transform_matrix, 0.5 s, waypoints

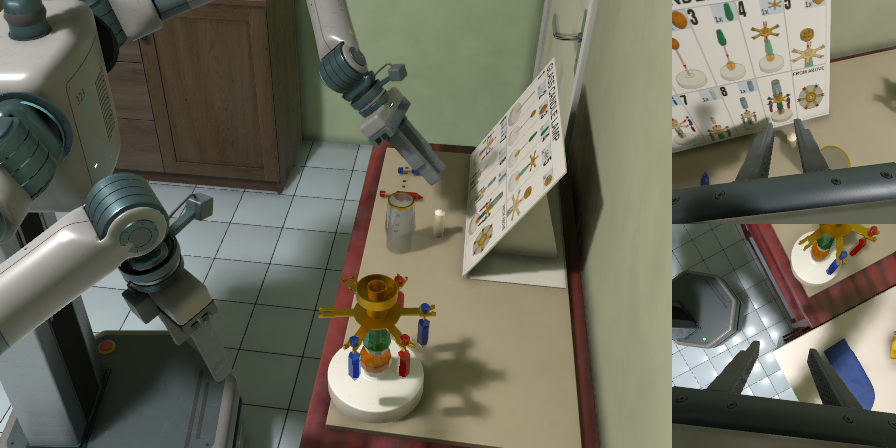R 387 -508 245, 14 15 -98, 71 -71 -1, 75. L 734 21 151, 66 -25 -71, -29 -95 6, 32. Camera 592 -1168 988, -3 78 -63, 100 2 -2
right matrix: 0.692 0.708 0.141 0.387 0.692 -0.706 0.149 -0.508 0.205 -0.006 -0.979 0.245; gripper: 0.075
left matrix: 0.694 -0.291 0.659 0.734 -0.164 -0.954 -0.249 0.021 0.701 0.065 -0.710 0.151; gripper: 0.032

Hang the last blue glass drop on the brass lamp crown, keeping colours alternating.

right matrix: 0.692 0.708 0.140 0.387 0.692 -0.706 0.149 -0.508 0.205 -0.006 -0.979 0.245
left matrix: 0.890 -0.120 0.439 0.735 -0.104 -0.993 -0.061 0.202 0.443 0.009 -0.897 0.075
